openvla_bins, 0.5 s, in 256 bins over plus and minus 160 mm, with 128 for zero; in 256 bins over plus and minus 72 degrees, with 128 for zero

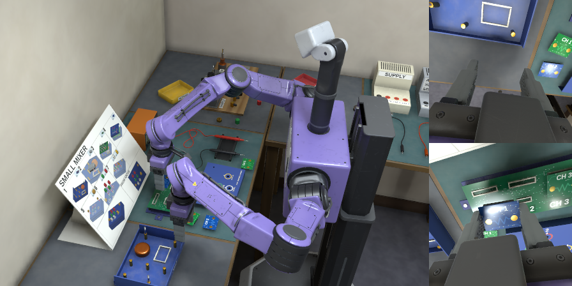R -166 121 1650, -2 77 64, 28 -61 74, 55. L -87 243 1451, -3 77 64, 28 -61 74, 66. Base. Camera 1246, 3 -77 -64

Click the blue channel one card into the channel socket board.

128 127 129 128 128 128 119 128 127 129 128 128 128 178 137 128 133
